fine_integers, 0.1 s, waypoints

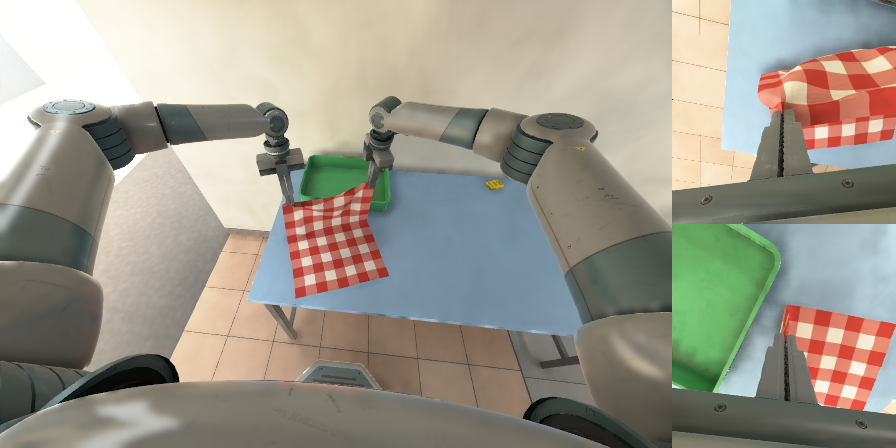R 743 -64 236, 8 3 -100, -94 -33 -8, 2. L 638 207 237, -13 -5 -99, 34 -94 0, 2. Base. Head 5 52. Camera 133 8 781, 61 5 -79, 9 -100 0
74316,-6408,23608,-25107,17716,-752,191,63802,20736,23671,30584,5385,-2128,240,0,0,0,885,9091

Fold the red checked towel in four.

72536,-7041,22597,-24973,17667,-835,0,62353,20138,22568,30452,5860,-2171,0,-40,25,4,983,9065
